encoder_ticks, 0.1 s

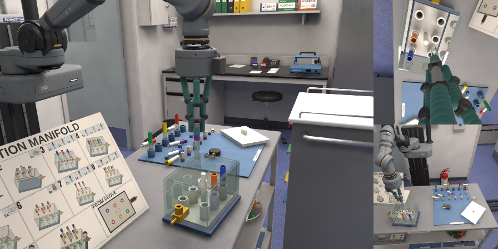R joints 18 -21 50 69 -20 73 19, 670 -32 240, -1 0 -100, -61 -79 1, 15. Torso joints 940. Base. Camera 965 -757 509, -39 87 -31, 92 40 -3
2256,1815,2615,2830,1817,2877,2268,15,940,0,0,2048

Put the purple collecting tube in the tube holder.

2244,1880,2695,2689,1789,2947,2191,9,939,0,0,2048
